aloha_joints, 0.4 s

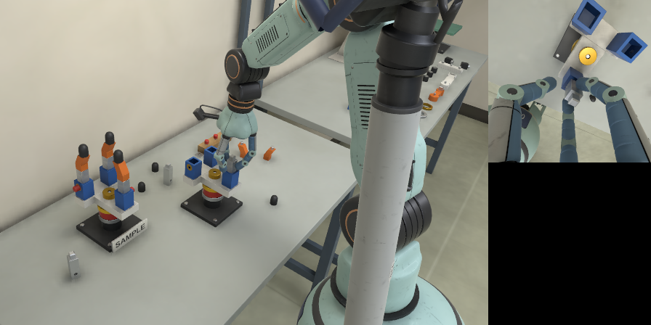R joints 16 6 121 7 43 69, 364 -93 976, 3 3 -100, 1 -100 -3, 29, tips 0 -29 147, 19 8 149, -17 7 148. Torso joints 253. Base. Camera -135 672 1609, 43 -70 -57, -81 -58 11
[0.272, 0.108, 2.114, 0.120, 0.751, 1.211, 0.21, 0.000, -0.029, 0.147, 0.019, 0.008, 0.149, -0.017, 0.007, 0.148, 0.253, 0.000, 0.000, 0.000]

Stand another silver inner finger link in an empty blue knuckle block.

[0.214, 0.033, 2.084, 0.094, 0.855, 1.273, 0.30, 0.000, -0.029, 0.147, 0.026, 0.015, 0.147, -0.025, 0.014, 0.147, 0.253, 0.000, 0.000, 0.000]
